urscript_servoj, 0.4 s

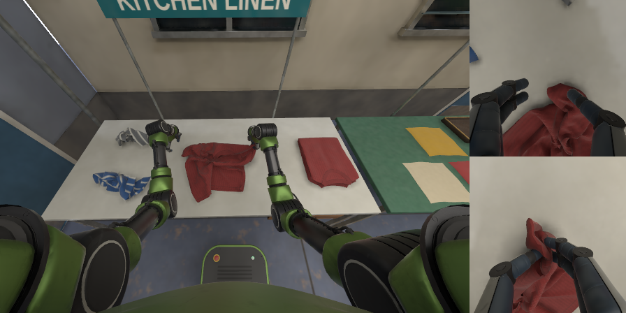R joints -10 22 90 11 -67 152, 680 -117 922, 17 -10 -98, -82 -56 -9, 0, tips 0 -12 143, 12 3 146, -12 3 145. L joints 14 27 78 18 -68 131, 702 367 903, 12 23 -97, 88 -48 -1, 60, tips 0 40 145, 12 -38 147, -12 -38 147. Torso joints 637. Base. Head 0 55. Camera 107 1 1632, 57 0 -82, 0 -100 0
servoj([-0.1674, 0.3847, 1.5628, 0.1914, -1.1657, 2.6467]) # right
rq_move(255) # right
set_thumb([0.000, -0.012, 0.143]) # right
set_index([0.012, 0.003, 0.146]) # right
set_middle([-0.012, 0.003, 0.145]) # right
servoj([0.2382, 0.4792, 1.3678, 0.3126, -1.1792, 2.2907]) # left
rq_move(133) # left
set_thumb([0.000, 0.040, 0.145]) # left
set_index([0.012, -0.038, 0.147]) # left
set_middle([-0.012, -0.038, 0.147]) # left
set_torso([0.637])
set_base([0.000, 0.000, 0.0000])
set_head([-0.0001, 0.9596])

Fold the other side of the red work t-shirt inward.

set_thumb([0.000, 0.015, 0.127]) # right
set_index([0.012, -0.022, 0.131]) # right
set_middle([-0.012, -0.017, 0.133]) # right
servoj([0.2327, 0.4911, 1.2838, 0.3272, -1.1229, 2.3379]) # left
set_thumb([0.000, 0.039, 0.145]) # left
set_middle([-0.012, -0.038, 0.146]) # left
set_base([0.000, 0.000, -0.0002])
set_head([-0.0007, 0.9569])
